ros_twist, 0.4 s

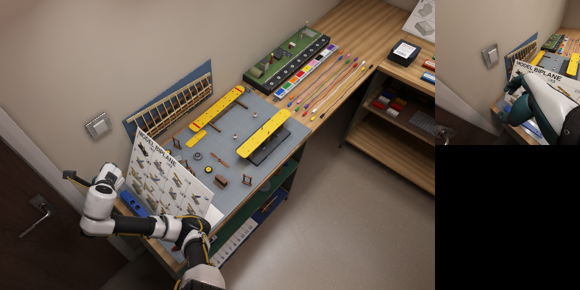R 455 -487 1190, 64 -7 -77, -17 -98 -5, 49, tips 15 15 125, 24 79 126, 6 79 126, -10 40 66, -21 39 60. Base. Camera -68 -119 2071, 16 -54 -82, -97 -23 -4

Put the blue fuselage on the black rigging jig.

twist: {linear: {x: 0.000, y: -0.030, z: -0.192}, angular: {x: 0.02, y: 0.59, z: -0.30}}
gripper: {position: 0.049}
thumb: {thumb_x: 0.000, thumb_y: 0.000, thumb_z: 0.000}
index: {index_x: 0.000, index_y: 0.000, index_z: 0.000}
middle: {middle_x: 0.000, middle_y: 0.000, middle_z: 0.000}
ring: {ring_x: 0.000, ring_y: 0.000, ring_z: 0.000}
little: {little_x: 0.000, little_y: 0.000, little_z: 0.000}
cmd_vel: {linear: {x: 0.000, y: 0.000}, angular: {z: 0.000}}
